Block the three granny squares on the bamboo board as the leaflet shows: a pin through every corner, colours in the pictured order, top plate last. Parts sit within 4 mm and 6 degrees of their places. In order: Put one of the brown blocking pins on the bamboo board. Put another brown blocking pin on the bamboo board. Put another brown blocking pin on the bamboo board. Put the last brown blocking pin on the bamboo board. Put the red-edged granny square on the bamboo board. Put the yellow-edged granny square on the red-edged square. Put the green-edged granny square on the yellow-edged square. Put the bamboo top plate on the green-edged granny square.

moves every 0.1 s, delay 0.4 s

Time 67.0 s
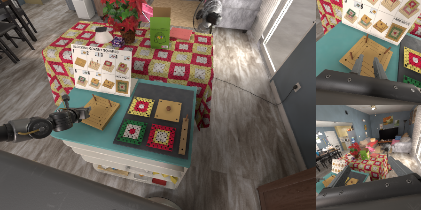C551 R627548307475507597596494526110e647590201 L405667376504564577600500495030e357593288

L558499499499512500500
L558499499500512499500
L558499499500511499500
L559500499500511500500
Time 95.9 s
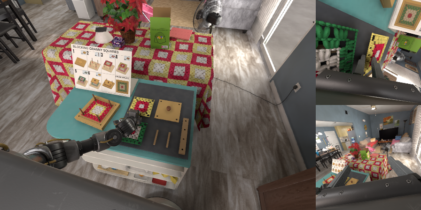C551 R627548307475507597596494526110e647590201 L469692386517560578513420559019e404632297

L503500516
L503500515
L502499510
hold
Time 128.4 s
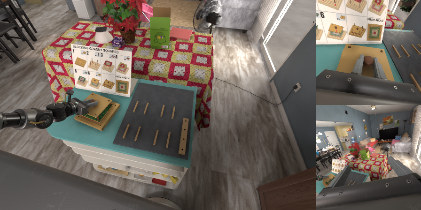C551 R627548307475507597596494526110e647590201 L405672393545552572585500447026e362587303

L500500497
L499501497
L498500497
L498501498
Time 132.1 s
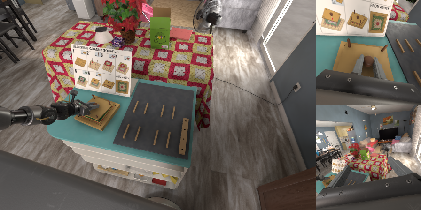C551 R627548307475507597596494526110e647590201 L405681393544563564585495447027e365589307

L500502500
hold
hold
L500501500500500500524
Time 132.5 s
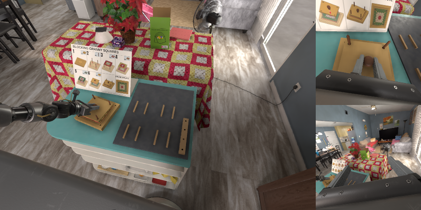C551 R627548307475507597596494526110e647590201 L404683392541568561585496447026e366588308

hold
hold
hold
hold
hold
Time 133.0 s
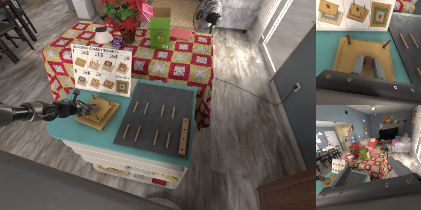C551 R627548307475507597596494526110e647590201 L404683392541569560584496447032e366588309

L499495498
L496487494
L492476489
L488465484
L486459479
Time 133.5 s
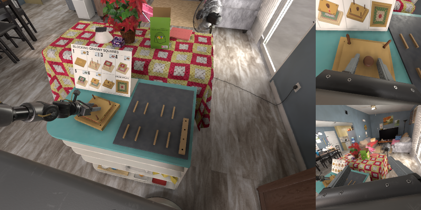C551 R627548307475507597596494526110e647590201 L404683392541569560584496447050e366588308

L485456477
L485458477
L486463479
L489471483
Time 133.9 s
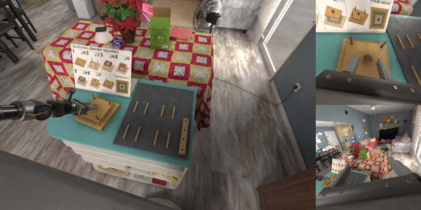C551 R627548307475507597596494526110e647590201 L401673387541569560585497447050e358577302

L492478488
L495486493
L497494497
hold
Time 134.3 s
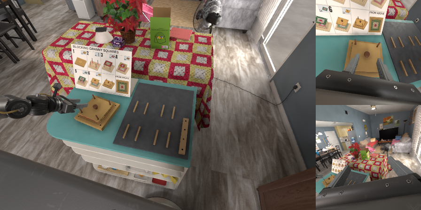C551 R627548307475507597596494526110e647590201 L395657378540569561585497447050e350565293

hold
hold
hold
hold
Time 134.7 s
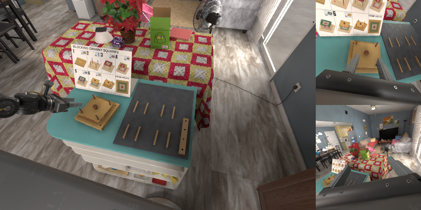C551 R627548307475507597596494526110e647590201 L393652376541569560584497447050e349561290

hold
hold
hold
hold
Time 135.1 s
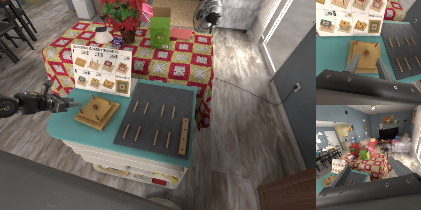C551 R627548307475507597596494526110e647590201 L393652376541569560584496447050e349561290

hold
hold
hold
hold
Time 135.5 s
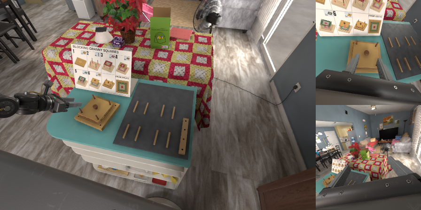C551 R627548307475507597596494526110e647590201 L393652376541569560584496447050e349561290

done
